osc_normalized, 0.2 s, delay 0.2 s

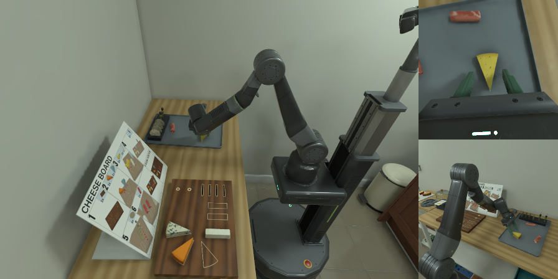R 558 -187 42, -7 -50 -86, -99 14 0, 57. Base. Camera 516 774 782, 0 -78 -63, -100 -2 2

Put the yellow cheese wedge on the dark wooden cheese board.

[-0.004, -0.011, -0.018, 0.000, 0.000, 0.000, -0.04, 0.000, 0.000, 0.000]
